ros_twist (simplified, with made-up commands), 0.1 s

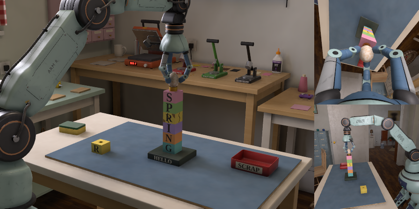R 562 -138 290, 0 1 -100, 98 -21 0, 31, tips 0 -24 145, 20 12 145, -20 12 145. Base. Camera -663 -801 586, 83 49 -27, 51 -86 1

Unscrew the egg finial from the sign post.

twist: {linear: {x: 0.002, y: -0.004, z: 0.001}, angular: {x: 0.01, y: -0.01, z: 2.08}}
gripper: {position: 0.017}
thumb: {thumb_x: 0.000, thumb_y: 0.000, thumb_z: 0.000}
index: {index_x: 0.000, index_y: 0.000, index_z: 0.000}
middle: {middle_x: 0.000, middle_y: 0.000, middle_z: 0.000}
cmd_vel: {linear: {x: 0.000, y: 0.000}, angular: {z: 0.00}}
